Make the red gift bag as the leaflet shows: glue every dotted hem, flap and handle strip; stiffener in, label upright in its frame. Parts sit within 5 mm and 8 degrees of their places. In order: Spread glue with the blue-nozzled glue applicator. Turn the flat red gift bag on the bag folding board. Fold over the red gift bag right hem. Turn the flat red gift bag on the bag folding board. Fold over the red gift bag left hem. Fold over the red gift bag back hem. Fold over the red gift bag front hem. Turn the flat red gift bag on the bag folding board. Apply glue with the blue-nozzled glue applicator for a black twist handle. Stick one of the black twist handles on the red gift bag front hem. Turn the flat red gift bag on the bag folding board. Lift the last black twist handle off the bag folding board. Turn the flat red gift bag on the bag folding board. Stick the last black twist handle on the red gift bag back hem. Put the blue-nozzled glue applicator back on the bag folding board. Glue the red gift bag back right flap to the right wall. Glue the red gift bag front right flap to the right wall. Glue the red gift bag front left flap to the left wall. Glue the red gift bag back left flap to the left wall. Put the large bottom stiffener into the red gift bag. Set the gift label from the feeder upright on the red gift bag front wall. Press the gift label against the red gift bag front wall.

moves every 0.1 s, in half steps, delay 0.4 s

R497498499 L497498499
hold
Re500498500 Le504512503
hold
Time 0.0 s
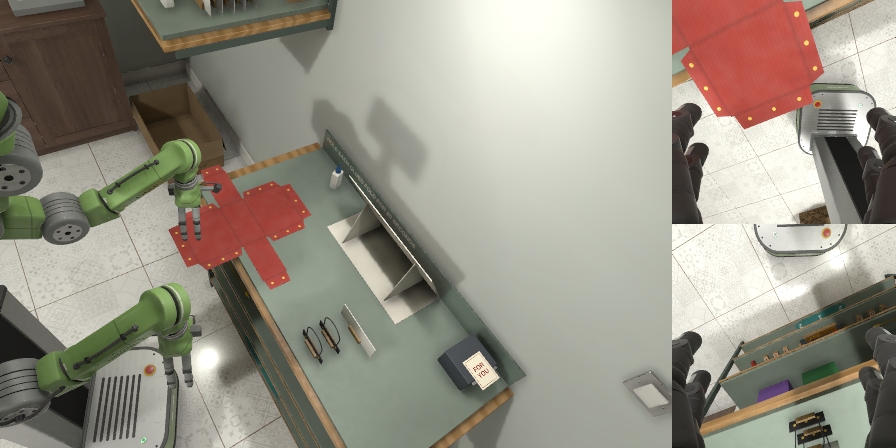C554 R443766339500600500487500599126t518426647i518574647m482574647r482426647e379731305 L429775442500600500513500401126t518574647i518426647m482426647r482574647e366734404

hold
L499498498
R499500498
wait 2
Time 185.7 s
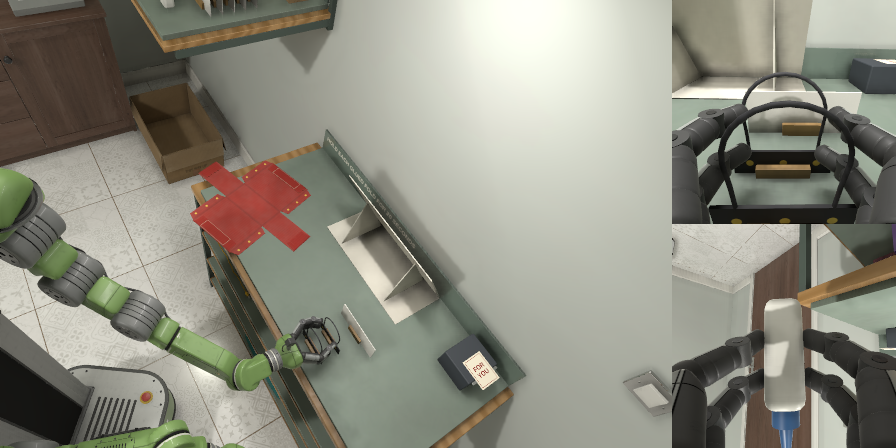C554 R499792274582552476525505597025t519480646i518521646m482521646r482480646e374781280 L531807369586508551551500414060t518541647i518466647m482466647r482534646e412768360

Lt500496499m500503499r500497499
Lt500498499i500507498m500511497r500489497
Lt500495498i500515495m500519495r500482495
Lt500492497i500517494m500519494r500481494
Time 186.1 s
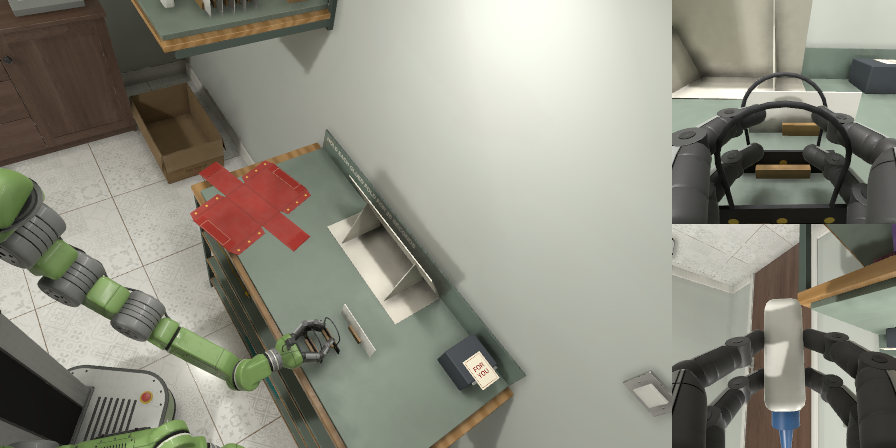C554 R499792274582552476525505597025t519480646i518521646m482521646r482480646e374781280 L531807369586508551551500414033t518528647i518478647m482475647r482525647e412768360

Li500511495m500515495r500485495
Li500506498m500512497
Li500504499m500510497r500487497
Li500503500m500510498
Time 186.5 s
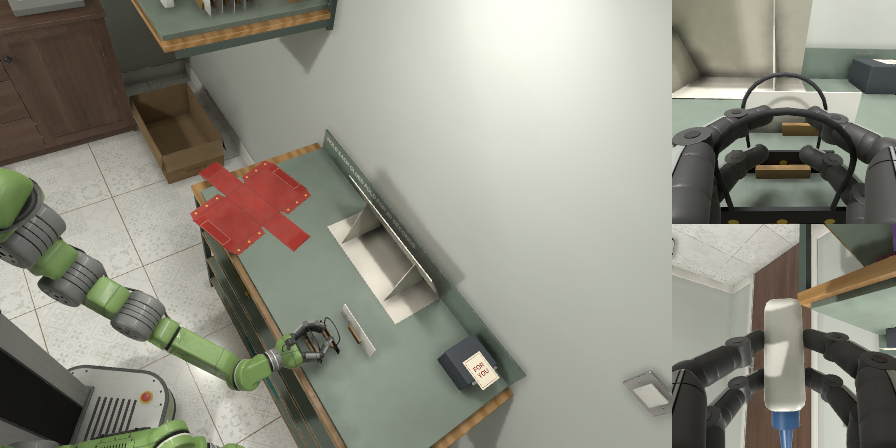C554 R499792274582552476525505597025t519480646i518521646m482521646r482480646e374781280 L531807369586508551551500414020t518522645i518487644m482481645r482521645e412768360

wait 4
L497494499i500505499r500486497
L497486499
L497478499
L496468500
L496460500
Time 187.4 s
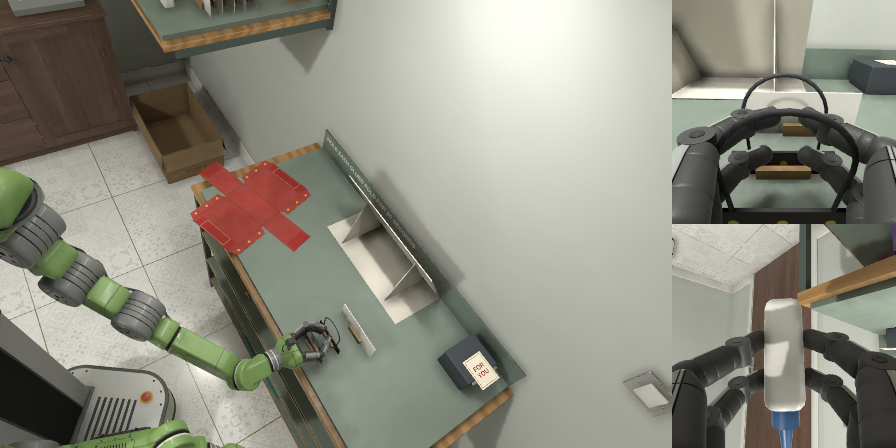C554 R499792274582552476525505597025t519480646i518521646m482521646r482480646e374781280 L531807369586508551551500414013t518518643i518490643m482483644r482520644e412768360

R507500517512498500500 L490454499492500490500m500510497
R525508545531496503500 L481454499480498472500m500507498r500490498
R539508570551494506500 L470456499471496456500
R544504588564492508500 L460456497463496445500
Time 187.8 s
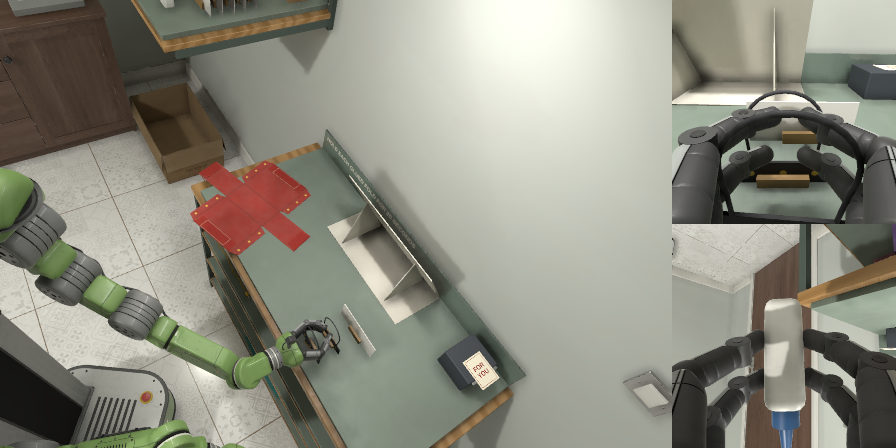C554 R499792274582552476525505597025t519480646i518521646m482521646r482480646e374781280 L531802369586508551551500414011t518518643i518491643m482486644r482517644e410768360

R543492598571492509500 L450456496458500436500
R536478601575494511500 L444458494458504432500
R528464601577496515500 L443458495458508432500
R522454598578496516500 L443460495458512432500i500504498
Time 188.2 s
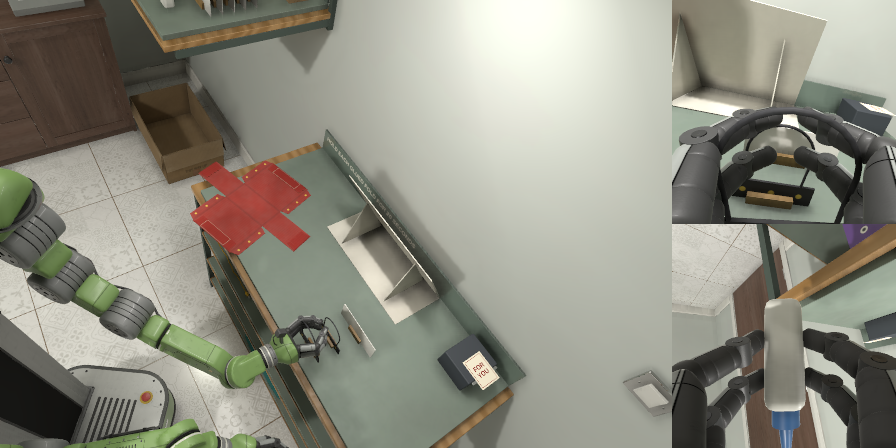C554 R505794285581558494522479595025t519480646i518521646m482521646r482480646e379780280 L527793368585497552550475417011t518518643i518491643m482487643r482517644e405770362

R517444593579498518500 L440462495460516433500m500506499
R510436588576498522500 L440462495462520432500i500503499
R503430583576498526500 L437460494465524433500i500502500
R497424577576500529500 L433458494466526434500
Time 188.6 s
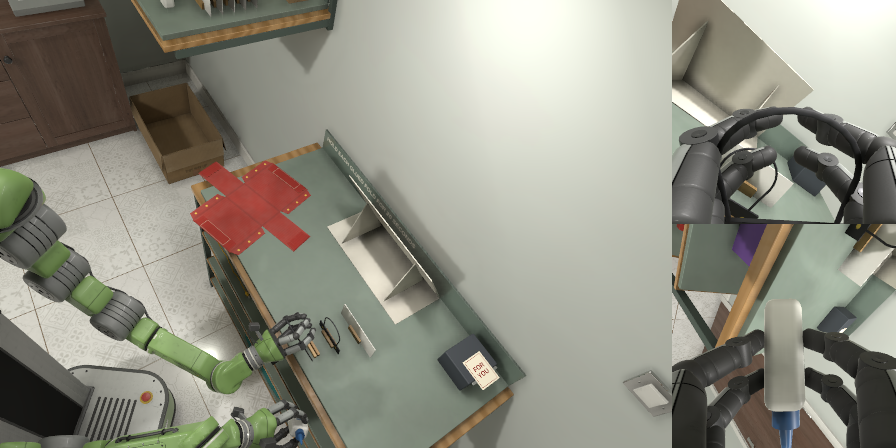C554 R513789307576558529524434572025t519480646i518521646m482521646r482480646e390775281 L515783367581474553523431431011t518518643i518491643m482487643r482517644e397777363

R491420571573500533500 L428456494468532433500
R486420565570498536500 L423450493470536434500m500507498
R480422559568498540500 L421448494474534441500
R476424552565498544500 L423446493478532448500i500503499
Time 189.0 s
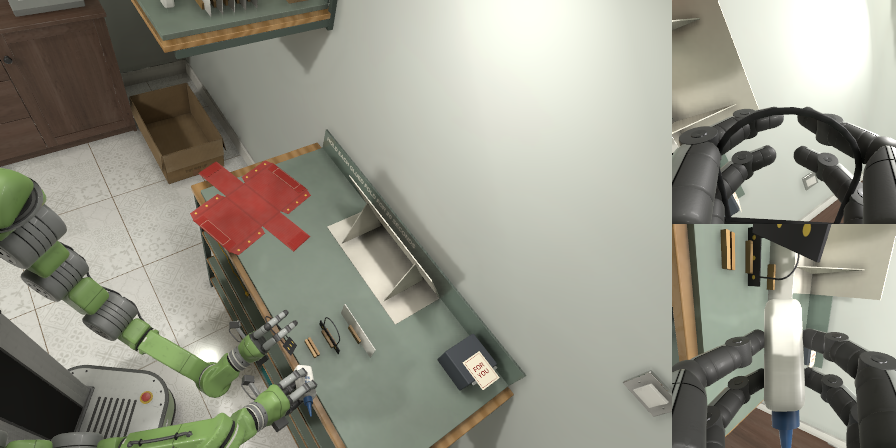C554 R515775327567546559537411527025t519480646i518520646m482521646r482480646e399770282 L502774366571452551475415454010t518518643i518491642m482486643r482517644e391782365

R470432549563496547500 L430452493486528458500
R465438544560496551500 L443458495491520471500
R461446540555496554500 L462470498495510482500
R457452538552494556500 L481486499498504492500
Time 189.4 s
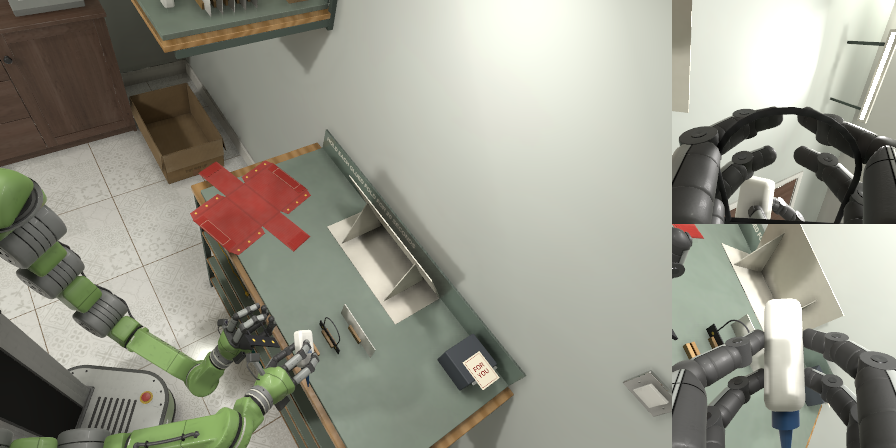C554 R512758341557528578561423483025t519480646i518520646m482521646r482480646e403765283 L486764364558434548432429484010t518518643i518491642m482486643r482517644e383786368

R455462534545494557500 L495496498m500506499
R455472530539494554500 Lt500499500
R456482524531494547500
R461488517524496539500
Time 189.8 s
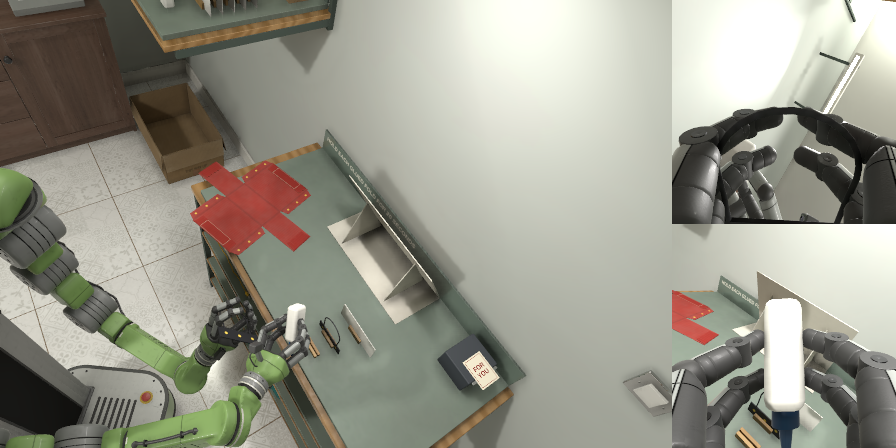C554 R505745351547511588584465459025t519480646i518520646m482521646r482480646e403762285 L475756363551427545419442499010t518518643i518491642m482486643r482517644e376787371

R472492511516496528500 Lm500507498r500490497
R485496506507498512500
hold
Lr500491498
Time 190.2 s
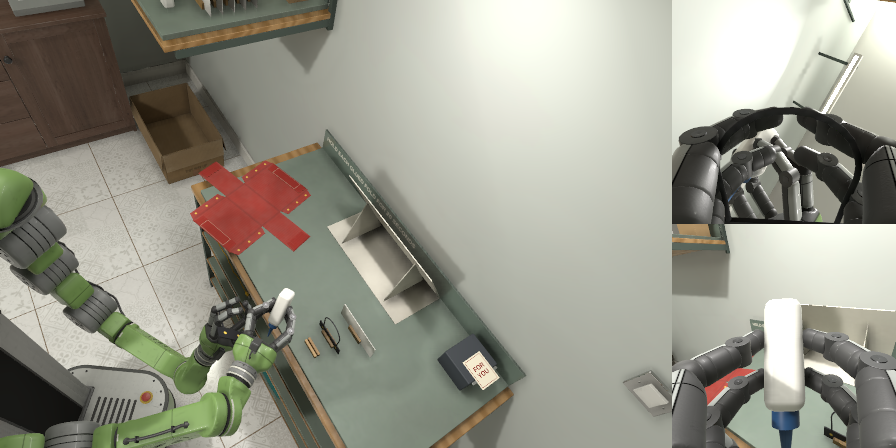C554 R496740357541504591591510459025t519480646i518520646m482521646r482480646e399762286 L475756363551427545418442499010t518517643i518491642m482486643r482517644e376787371

hold
Lr500492499
hold
L496498497
hold
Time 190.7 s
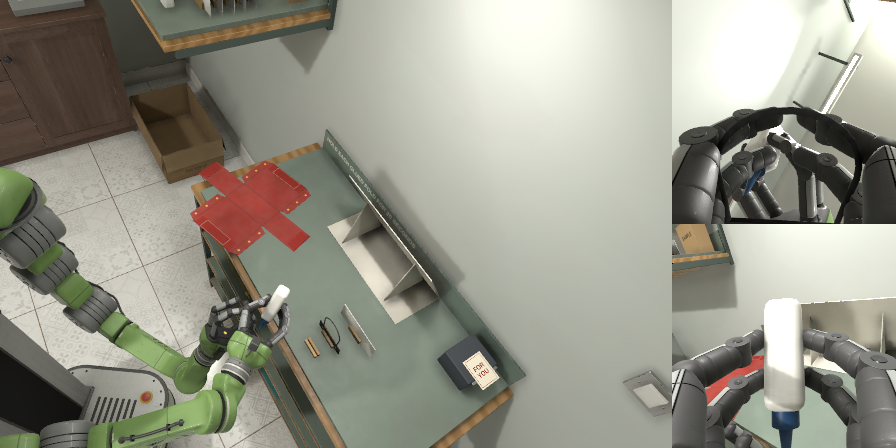C554 R493740358539503592590520461025t519480646i518520646m482521646r482480646e396762286 L475756363551427545418442499010t518517643i518491642m482486643r482516643e376787371

Lr500490498
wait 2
R486516492
R478534485
R478532485
R484516488
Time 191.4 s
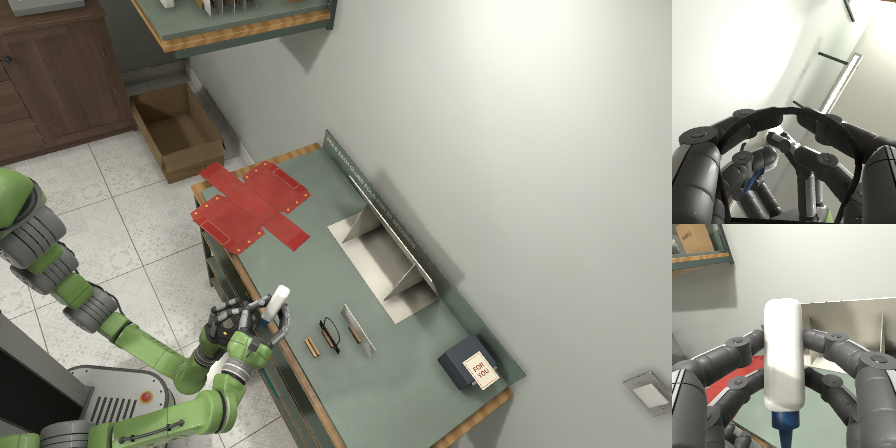C554 R493740358539503592590520461025t519480646i518520646m482521646r482480646e396762286 L475756363551427545418442499010t518517643i518491642m482486643r482517644e376787371

R492508493
R496504497
R500494504m500483494r500515495
R499484507 Lm500506499
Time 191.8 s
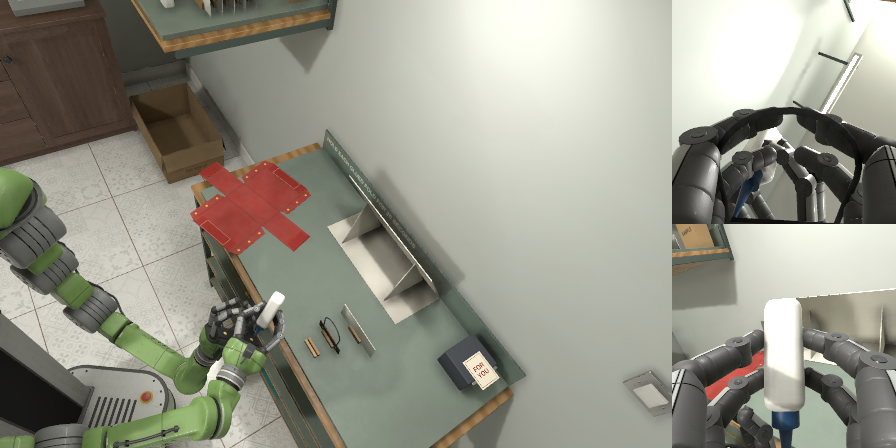C554 R490745356540503592590520461025t519480646i518521646m482521646r482480646e392765284 L475756363551427545418442499010t518517643i518491642m482486643r482517644e376787371

R480460509
R452442508
R431442499 Lm500507498r500490497
R425460489
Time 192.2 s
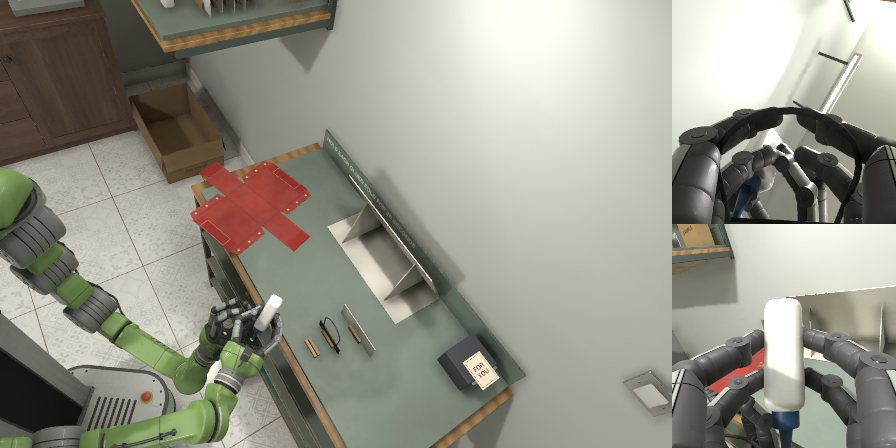C554 R489746355540503592590520461025t519480646i518521646m482521646r482480646e392766284 L475756363551427545418442499010t518517643i518491642m482486643r482517644e376787370

R447484486
R474502489
R492508493 Lr500492499
R498506497
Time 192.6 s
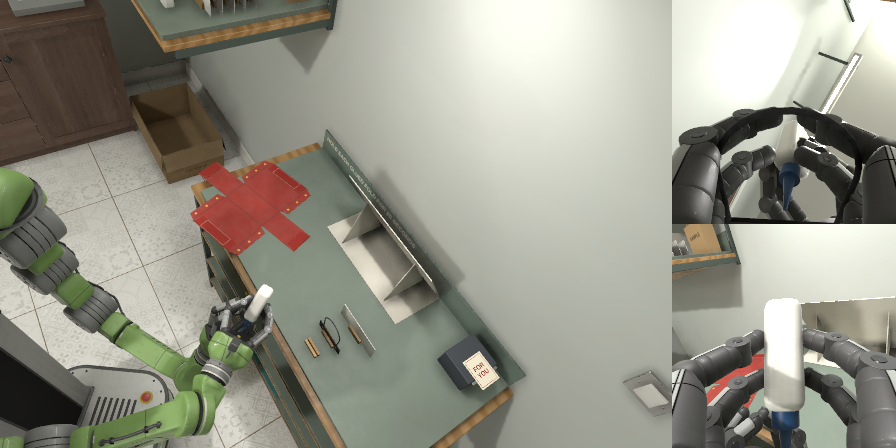C554 R481736356540503592590520460025t519480646i518520646m482521646r482480646e387765284 L475756363551427545418442499010t518517643i518491642m482486643r482516644e376787371

R502496503 Lm500506499
R508492507 Lr500491498
R532508508
R551530506
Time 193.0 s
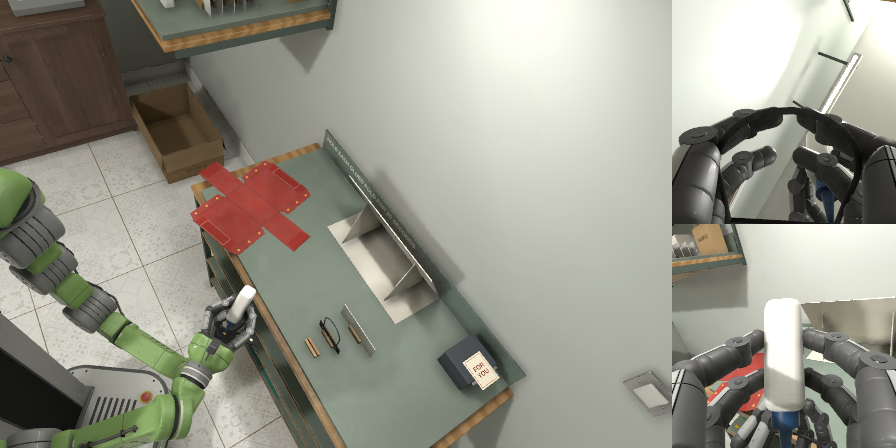C554 R474735354540503592590520460025t519480646i518520646m482521646r482480646e381766283 L475756363551427545418442499010t518517643i518491642m482486643r482516643e376787370

R537532500 Li500502500m500507498
R508520493
R491508491
Li500503499
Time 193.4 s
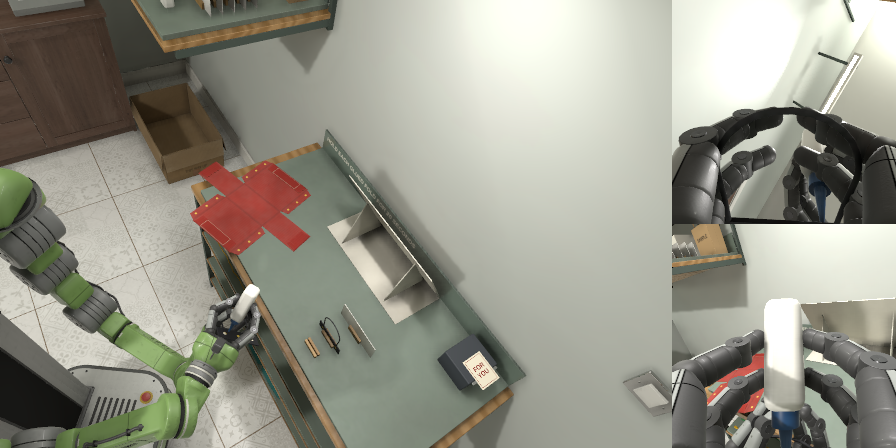C554 R477736355539503592590520461025t519480646i518520646m482521646r482480646e384765283 L475756363551427545418442499010t518517643i518491642m482486644r482516644e376787370

R497492504
R506486506 Lm500506499
R514478492
R516474480
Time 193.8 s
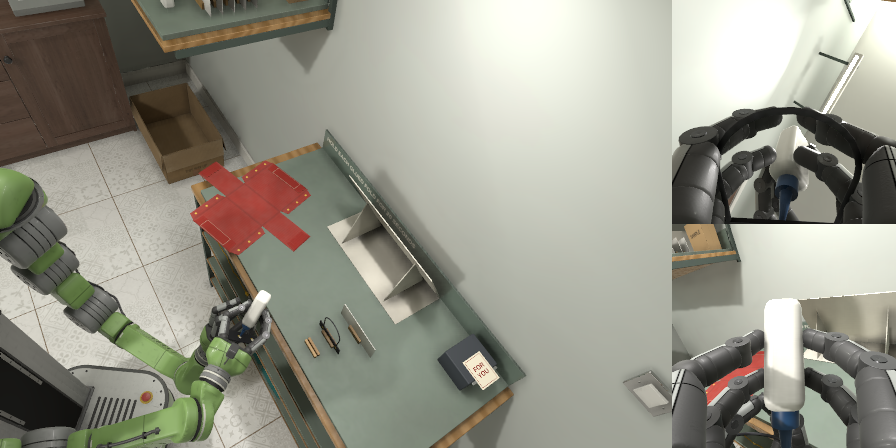C554 R482741354539503592590520461025t519480646i518520646m482521646r482480646e386766283 L475756363551427545419442499010t518517643i518491643m482486643r482516644e376787371

R511480483 Lm500507498
hold
hold
R496498500
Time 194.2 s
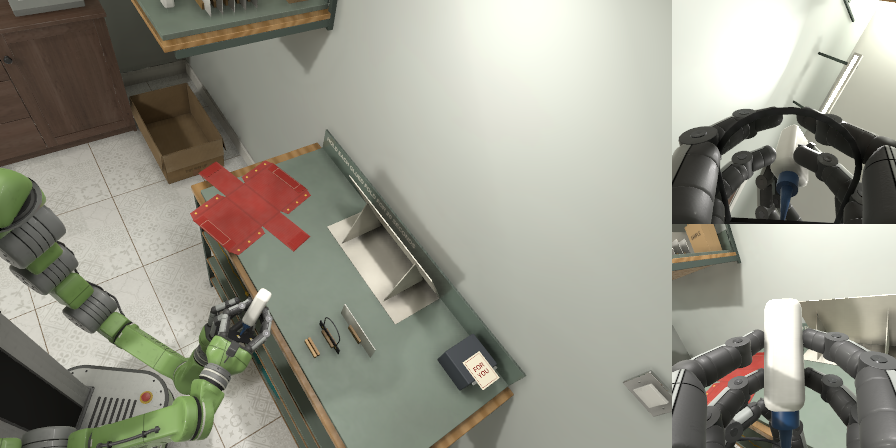C554 R483738354539503592590520461025t519480646i518520646m482521646r482480646e388765283 L475756363551427545418442499010t518517643i518491642m482486643r482516644e376787370

Lm500506499
hold
R503488501 L504504516497500502500
R514470501 L514510542490502506500
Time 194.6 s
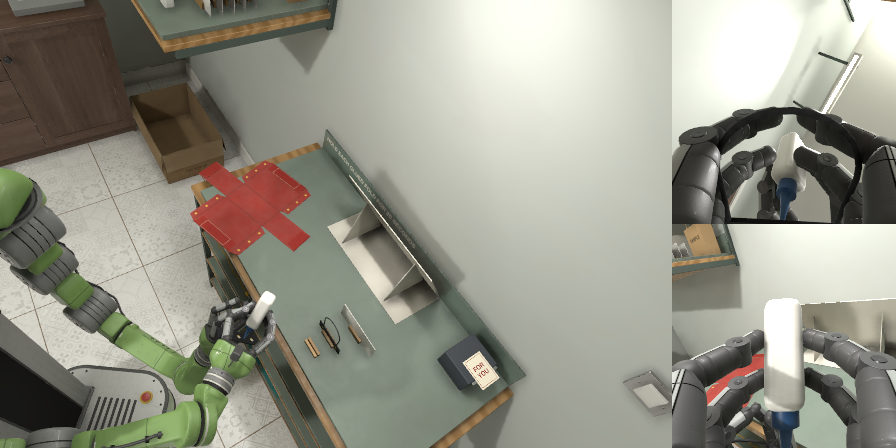C554 R485736352539503592590520461025t519480646i518520646m482521646r482480646e390764283 L475756363551427545418442499010t518517643i518491642m482486643r482516644e376787371

R515466503 L521516571480502513500m500507498
R508480502 L525524591468500520500
L521526600456498524500
L513526602444494527500
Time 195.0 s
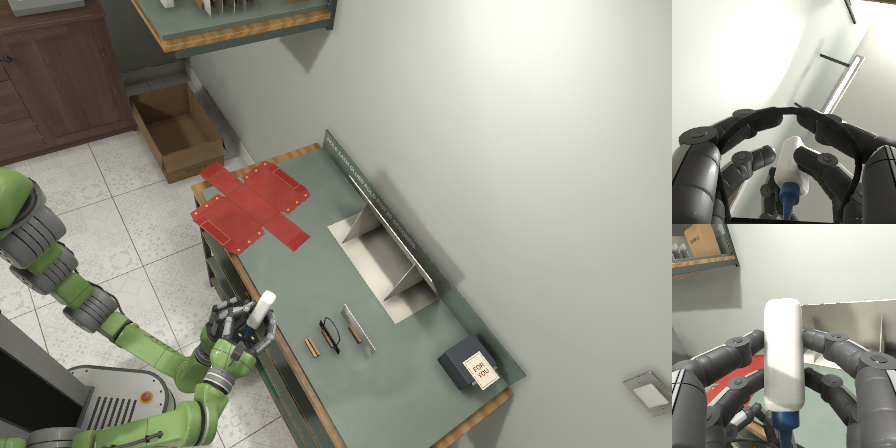C554 R486734352539503592590520461025t519480646i518520646m482521646r482480646e390763283 L476757365552428546419441500010t518517643i518491642m482486644r482516644e376787371

L505526596435492527500
L500528587428488526500
L494528579426484523500
L485526572427482520500
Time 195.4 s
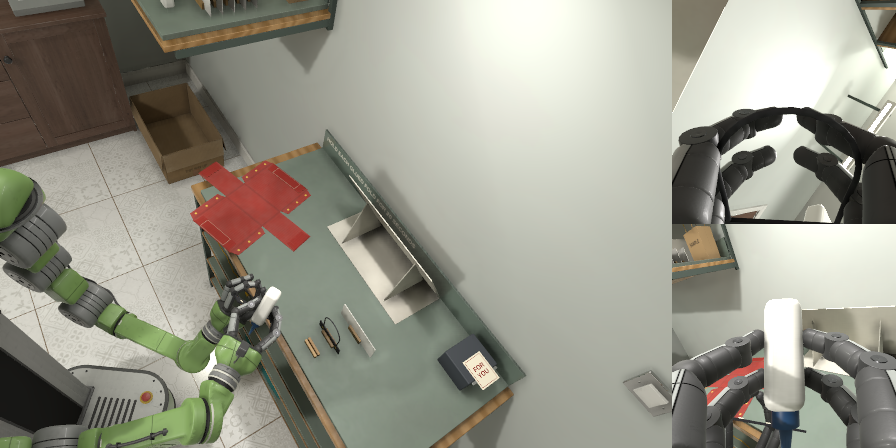C554 R488731352539503592590520461025t519480646i518520646m482521646r482480646e394761284 L482763386561451562429432516010t518517643i518491642m482486643r482516644e372787374

L479528569426478518500
L472528568426476518500t500499499m500506499
L464530570427476517500
L456534573427476517500
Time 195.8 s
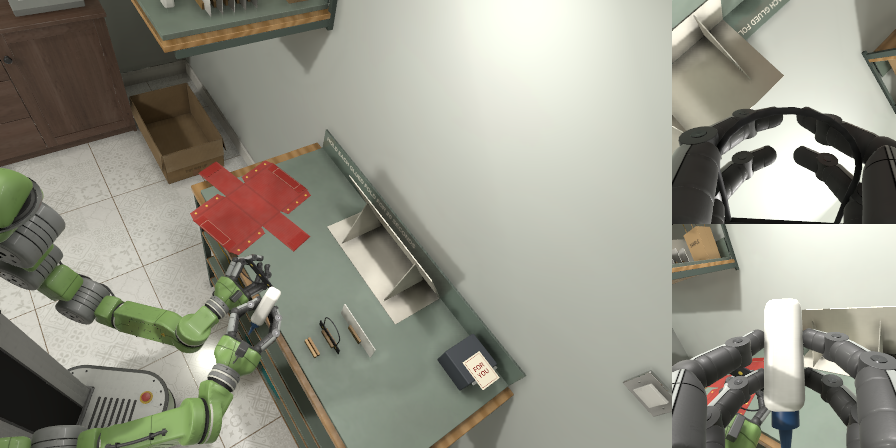C554 R488731352539503592590520461025t519480646i518520646m482521646r482480646e394761284 L482770405559499581437436545010t518517643i518491642m482486643r482516644e371784375

L448538575430476518500m500507498
L440544577435478518500
L433546576442482516500t500500501
L428546572451486516500
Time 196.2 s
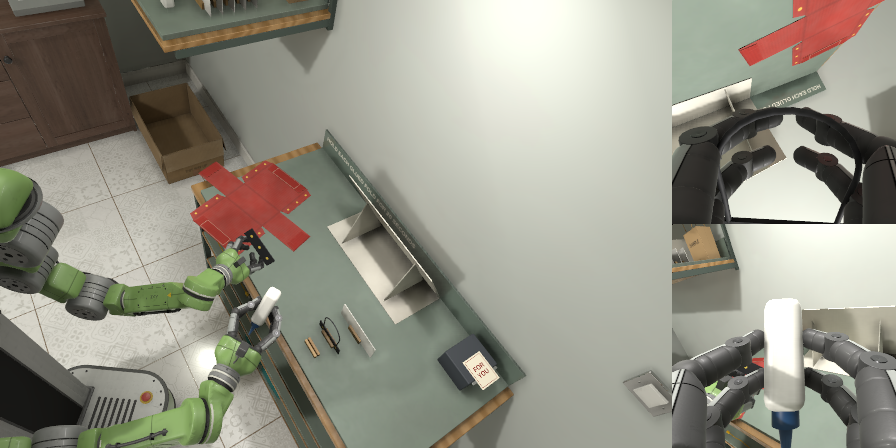C554 R488731352539503592590520461025t519480646i518520646m482521646r482480646e394761284 L475778420542549576435458563009t518516643i518491642m482486644r482516644e377780375

L430544564461490512500
L436538554471492509500
L443534545480494509500m500506499
L447530541483496507500t500499499
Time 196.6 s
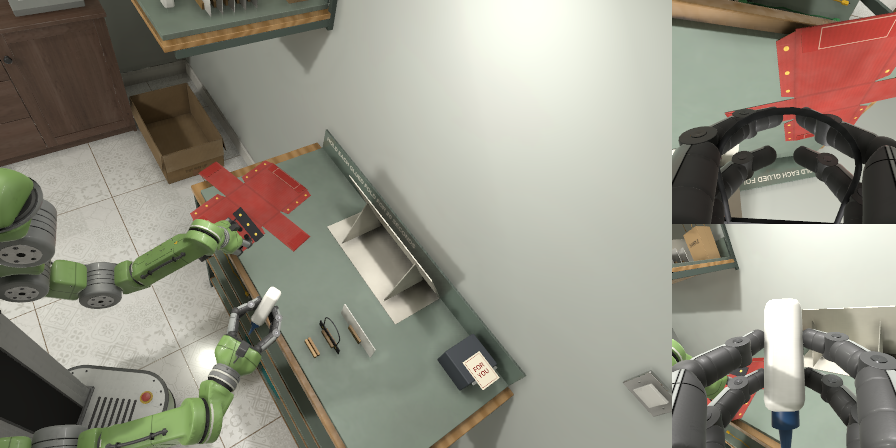C554 R488731352539503592590520461025t519480646i518520646m482521646r482480646e394761284 L461789436524583551429479567009t518516643i518491642m482486643r482516644e382775382

L462522530489498504500
L482510512m500507498
hold
hold
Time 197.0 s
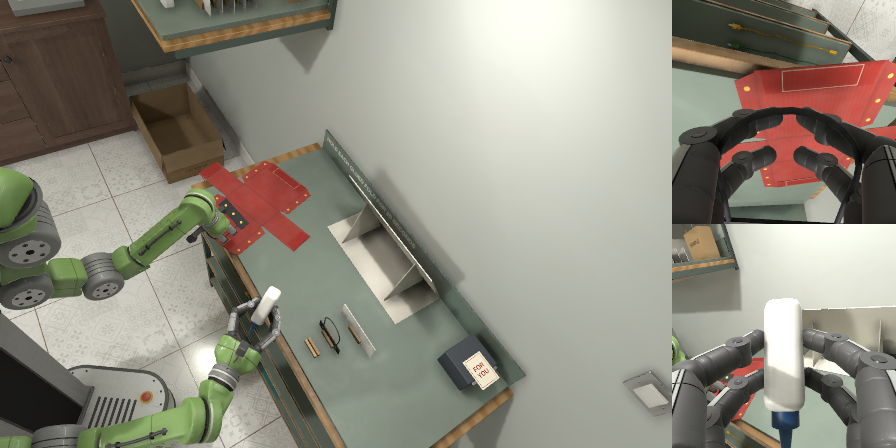C554 R488731352539503592590520461025t519480646i518520646m482521646r482480646e394761284 L448798448515593534427488567010t518517644i518491642m482486643r482516644e381773387

hold
hold
Lt500501500
L499498498
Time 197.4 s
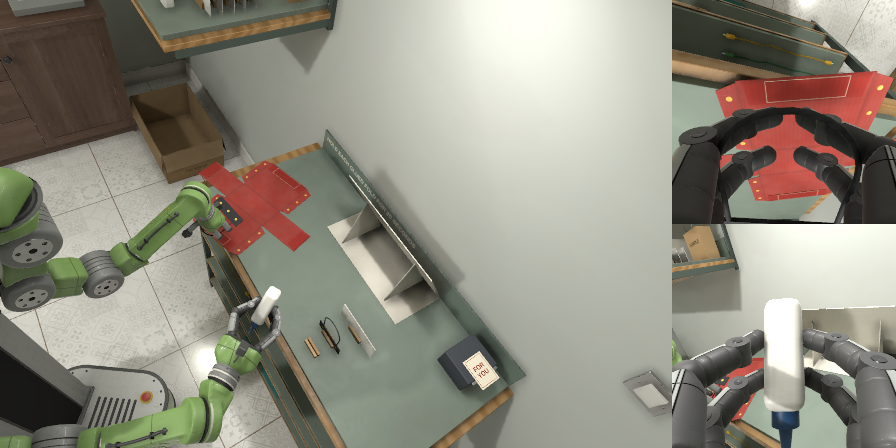C554 R488731352539503592590520461025t519480646i518520646m482521646r482480646e394761284 L445800450514594530427489567009t518516643i518491642m482486643r482516644e380773388

hold
Lt500499500m500506499
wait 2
L469504494501500513500m500507498
L439512488502500529500
L421530485498498542500
L421548485491494546500
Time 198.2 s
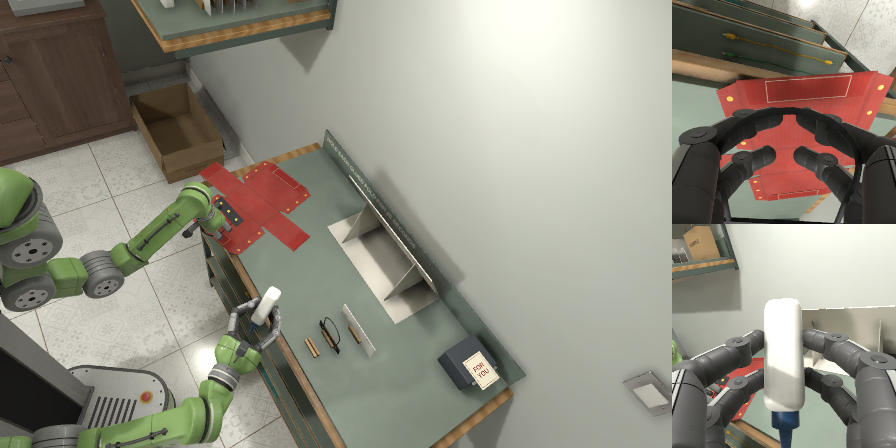C554 R488731352540503592590520461025t519480646i518520646m482521646r482480646e394761284 L445800450514594531427489567009t518516643i518491642m482486644r482516644e380773388

L448574492477486520500
L482594501467480486500
L507594508467482470500m500506499
L517580511475488468500
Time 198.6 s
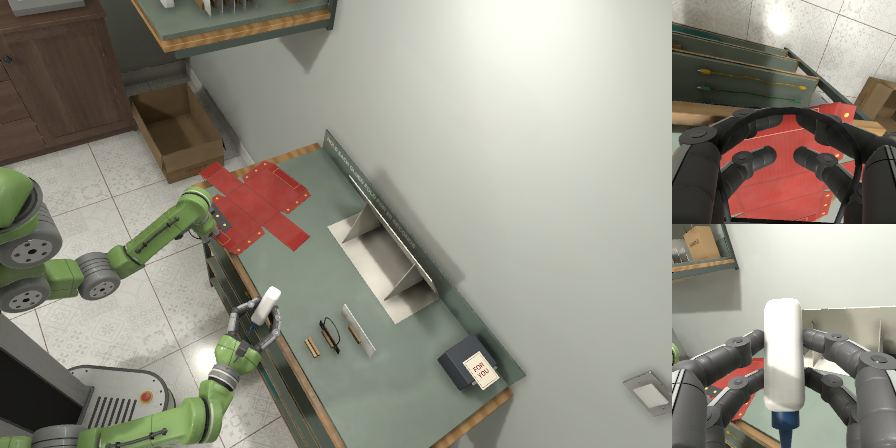C554 R488731352539503592590520461025t519480646i518520646m482521646r482480646e394761284 L432805448492595530430473567009t518516643i518491642m482486643r482516644e378772387

L517558509487494477500
L509538504m500507498
L504522503
L502514503
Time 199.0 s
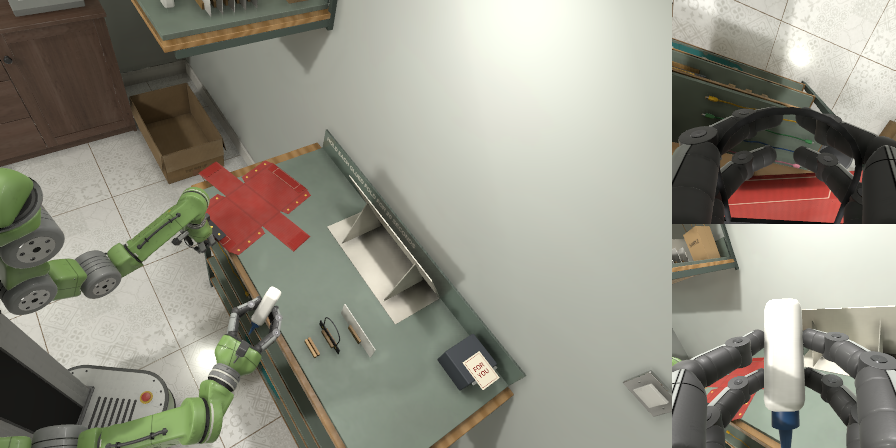C554 R488731352539503592590520461025t519480646i518520646m482521646r482480646e394761284 L429824448497600507422493562009t518516643i518491642m482486643r482516644e377774389

L500510500
L499506498
hold
L497500499m500506499
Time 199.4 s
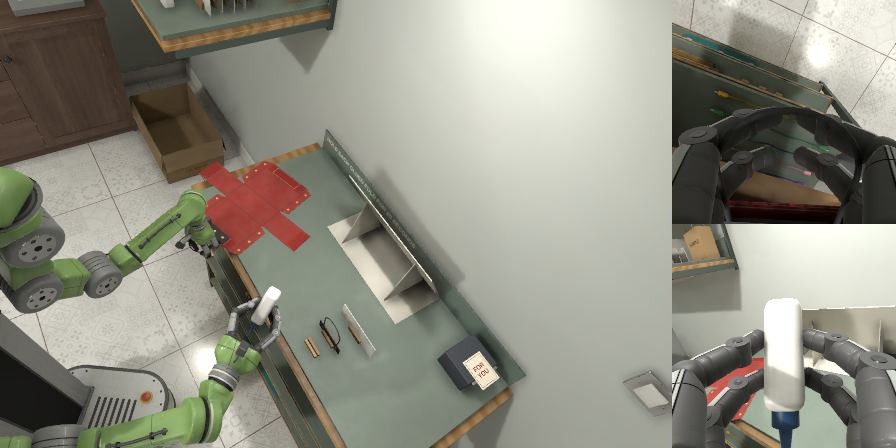C554 R488731352540503592590520461025t519480646i518520646m482521646r482480646e394761284 L431832450504600504420501561009t518516643i518491642m482486643r482516644e377777390

hold
hold
L499498498
Lm500507498
hold
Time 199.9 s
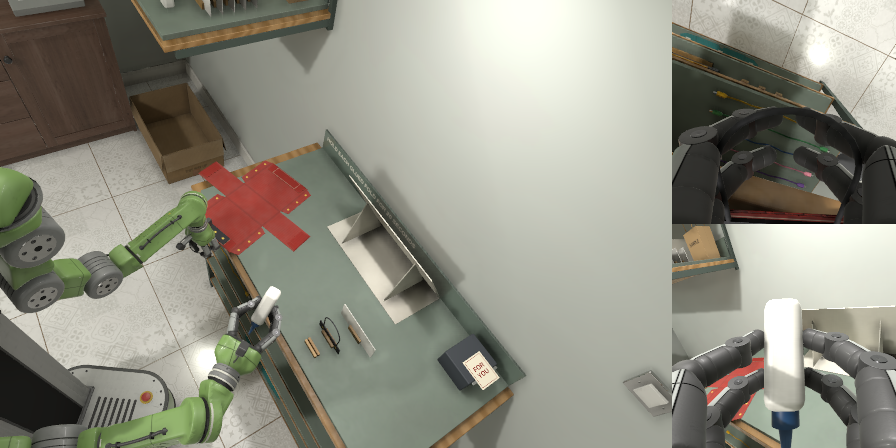C554 R488731352539503592590520461025t519480646i518520646m482521646r482480646e394761284 L431834450504600504421501561009t518516643i518491642m482486643r482516644e377777390

hold
Li500504499
hold
hold
hold
hold
Lt500500501
hold
Li500503499m500506499
Lt500500499
hold
hold
hold
Lm500507498
hold
hold
hold
Lm500506499
hold
hold
hold
Lm500507498
hold
hold
hold
hold
hold
hold
hold
hold
hold
hold
hold
hold
hold
hold
hold
hold
hold
hold
hold
hold
Ri500482493m500484495
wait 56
Lr500490498
hold
hold
hold
hold
hold
hold
hold
hold
hold
hold
hold
hold
hold
Lr500490497
hold
Lt500500501
Lr500492498
hold
Lr500492499
hold
Lt500499499
Lm500506499r500491498
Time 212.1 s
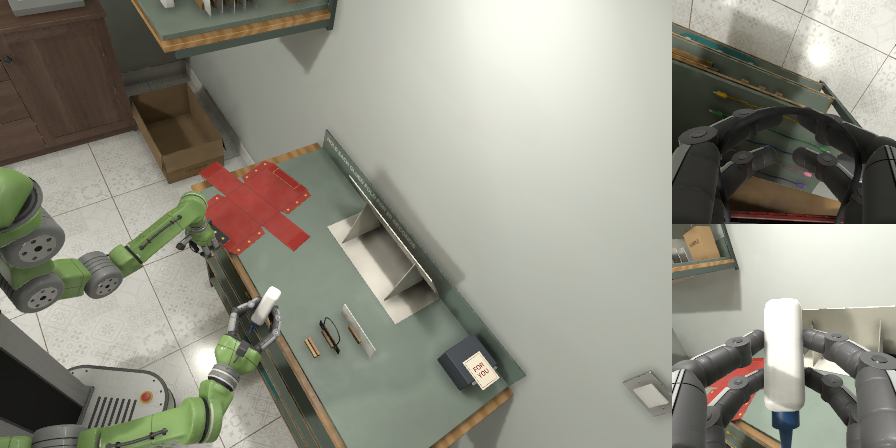C554 R488731352540503592590520461025t519480646i518520646m482521646r482480646e394761284 L431834450504600504421501561009t518517643i518491642m482486643r482516643e377777390

hold
hold
Lm500507498
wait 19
Lm500506499
hold
hold
hold
Lm500507498
hold
hold
hold
hold
hold
hold
hold
hold
hold
hold
hold
hold
Lm500506499
hold
hold
hold
Lm500507498
hold
hold
hold
Rt500513495r500514496
hold
hold
hold
hold
hold
hold
Lm500506499
hold
hold
Lm500507498
hold
hold
hold
Lm500506499
hold
hold
hold
Lm500507498
hold
hold
hold
hold
hold
hold
hold
hold
hold
hold
hold
hold
Rt500512495r500515495
Lm500506499
hold
Li500502500m500505499r500493498
Li500501500m500502499r500498499
Lt500501500i500499500m500500499r500501500
Lt500502500i500499500m500499500r500501500
Lt500502500i500498500m500498500r500501500
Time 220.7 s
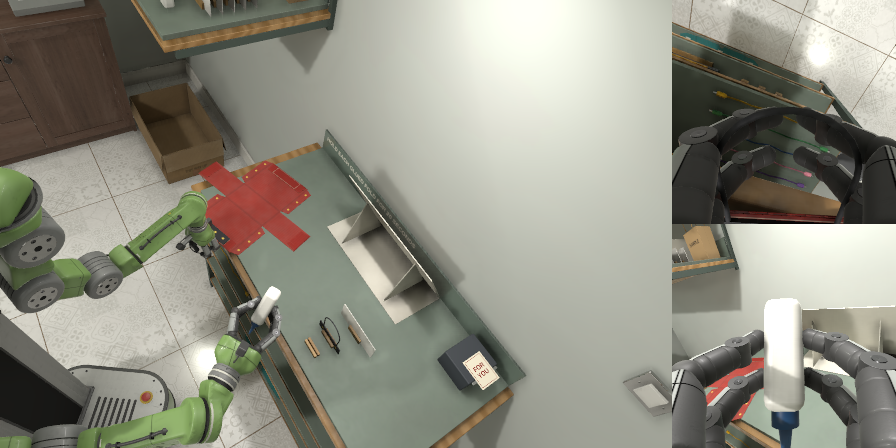C554 R488731352540503592590520461025t519480646i518520646m482521646r482480647e394761284 L431834450504600504421501561010t518517643i518491642m482486643r482517643e377777390

Lt500503500i500498500m500498500r500502500
Lt500506501i500491501m500492501r500506501
Lt500514503i500477503m500482503r500515503
Lt500519503i500473503m500477503r500521503
Lt500521502i500475503m500478502r500521502
Lt500521501i500479501m500480501r500519500
Lt500519500i500481500m500481500r500518500
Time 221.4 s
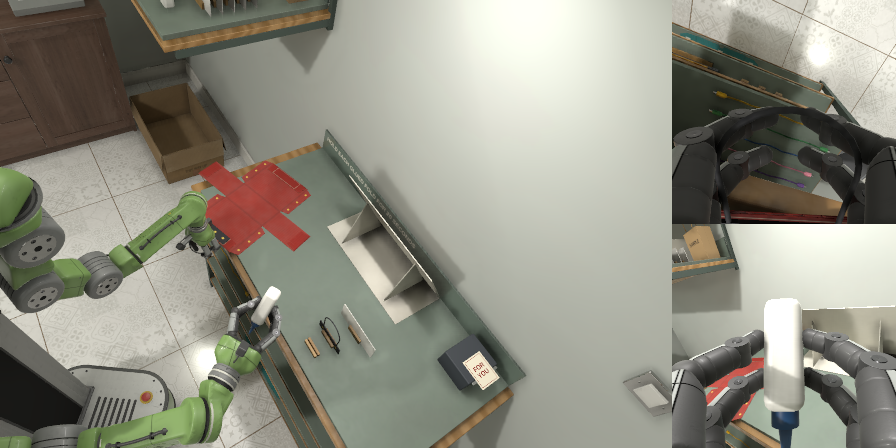C554 R488731352540503592590520461025t519480646i518520646m482521646r482480647e394761284 L431834450504600504421501561019t518521643i518487643m482482643r482521644e377777390

Lt500513500i500485500m500486500r500514500
hold
Lt500502500
hold
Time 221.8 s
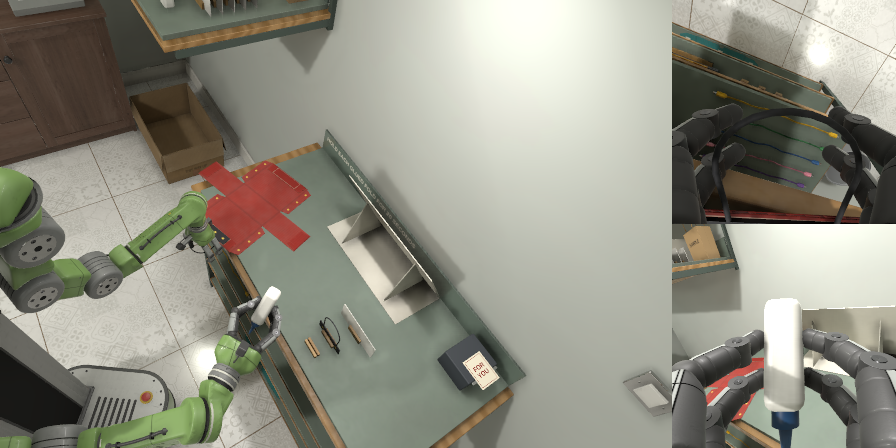C554 R488731352540503592590520461025t519480646i518520646m482521646r482480647e394761284 L431834450504600504421501561074t518546647i518456647m482456647r482545647e377777390

Lm500499500
hold
hold
hold
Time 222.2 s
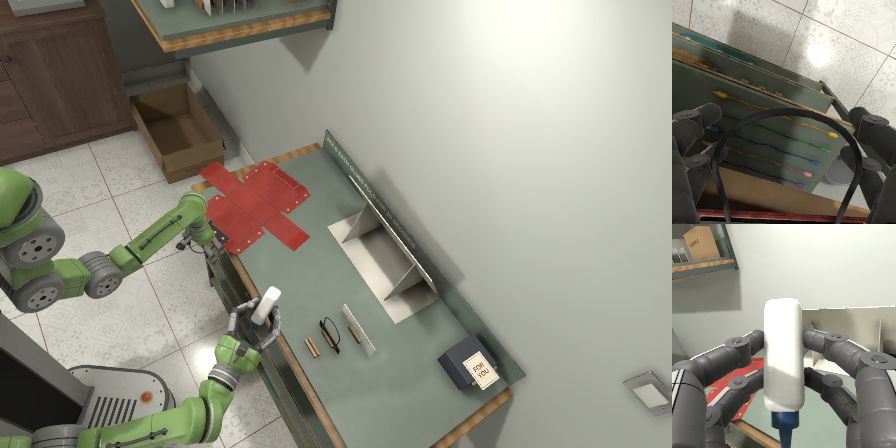C554 R488731352540503592590520461025t519480646i518520646m482521646r482480647e394761284 L431834450504600504421501561101t518559647i518442647m482442647r482558647e377777390

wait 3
L496494497
L495488496
L494480494
R496498497 L493470492
L492456490
L492444490
L493434492
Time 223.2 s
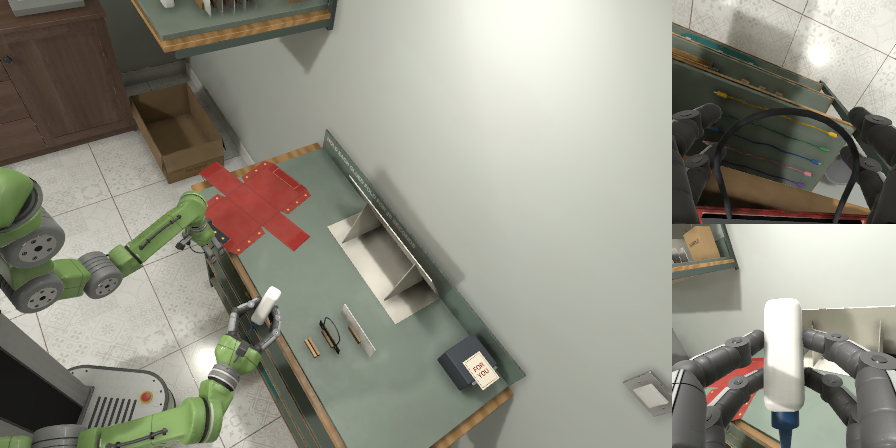C554 R488731352540503592590520461025t519480646i518520646m482521646r482480647e394761284 L431833449504600504420501561101t518559647i518442647m482441647r482558647e377777390

L493430495
L485434497496502497500
L469446497495502496500
L443476497496502493500
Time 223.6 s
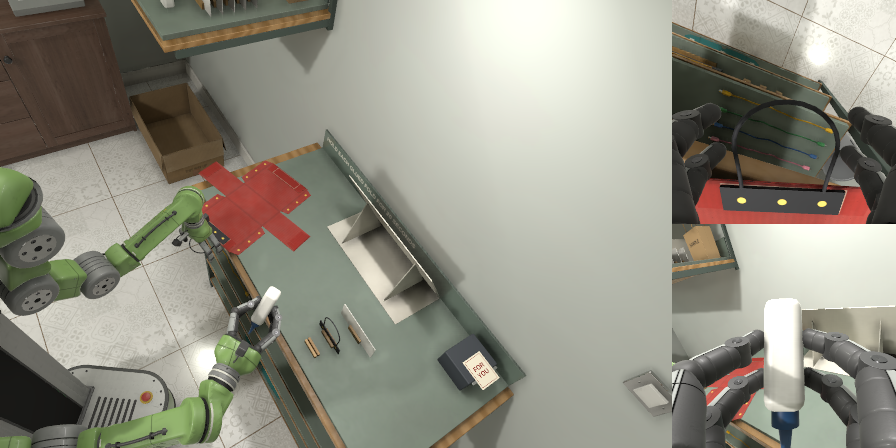C554 R488731352540503592590520461025t519480646i518520646m482521646r482480647e394761284 L430824448504600504420501561101t518559647i518442647m482441647r482558647e376774389

L424504499494502490500
L419520499492502490500
Re500498500 L428522499495500491500e477518474
L442516498497500495500e483514477
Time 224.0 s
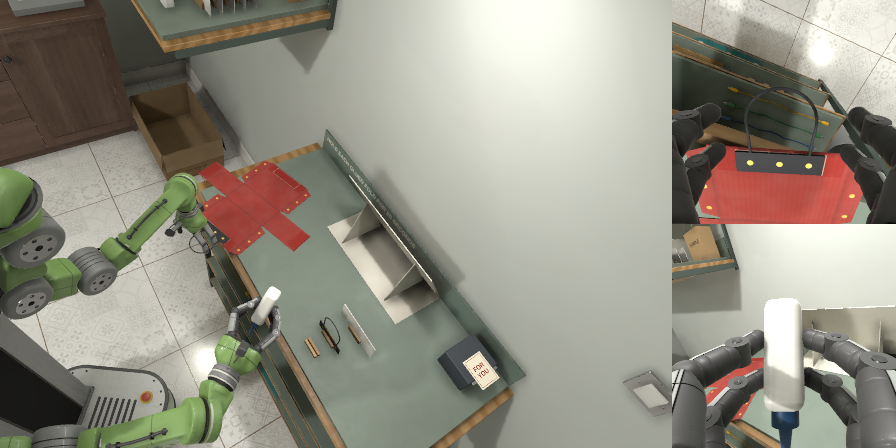C554 R488731352539503592590520461025t519480646i518520646m482521646r482480647e394761284 L427811447506600503421503561101t518559647i518442647m482441647r482559647e375769389

L453508498e489506483
Rt500512496r500516494 L472502499e496502493
L490500499500500500500
hold
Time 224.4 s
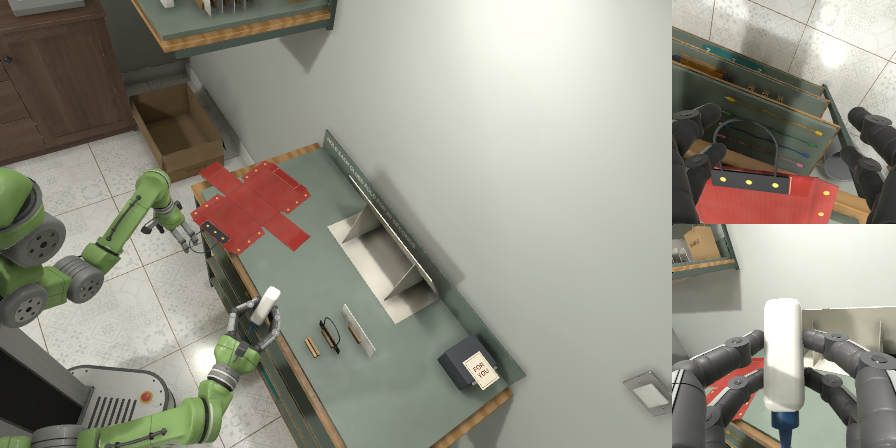C554 R488731352539503592590520461025t519480646i518520646m482521646r482480647e394761284 L411814447514599499422512562101t518559647i518441647m482441647r482559647e368772382

hold
L499500498
R497504499 L497506499
R497514499e500518500 L497514499e500516500
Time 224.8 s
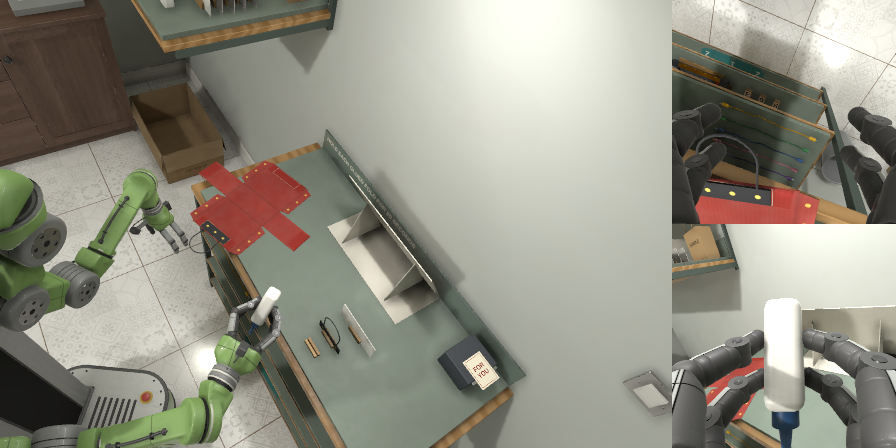C554 R488731352539503592590520461025t519480646i518520646m482521646r482480647e394761284 L405815447515599498423513562101t518559647i518441647m482441647r482559647e366773380

R496526497e502532499 L499524498e501528502
R498536497e502542499 L499534498e501538502
R499542498e503548501 L499544498e501546502
R499552498e500552500 L497554499e500554500
R497560499e497554499 L497560499e500556500
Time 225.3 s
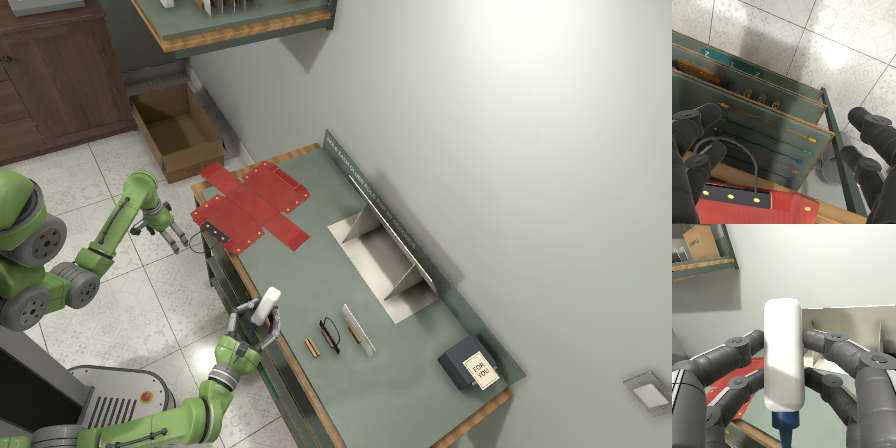C554 R488733352540503592590520461025t519480646i518520646m482521646r482480647e394762284 L405816447515599498423513562101t518559647i518441647m482441647r482559647e366774380

R496556497e497552499 L497556499e500552500
R496546497e500548500 L499546498e500546500
R497540499e502544499 L499542498e500544500
R497540499e500542500 L499542498e500544500
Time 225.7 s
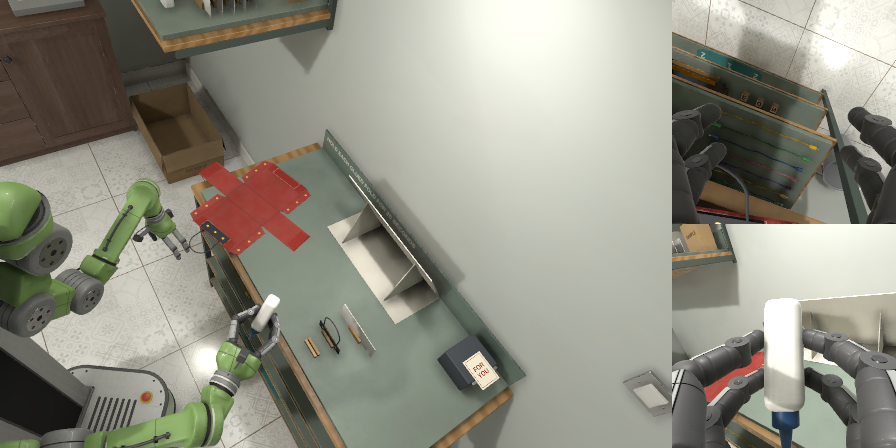C554 R488742352540503592590520461025t519480646i518520646m482521646r482480647e394773284 L405826447515599498423513562101t518559647i518441647m482441647r482559647e366784380

R497540499e500542500 L497542499e500544500
R499540498e500542500 L497540499e500542500
R499540498e500542500 L497540499e500542500
R496540497e500542500 L499540498e500542500
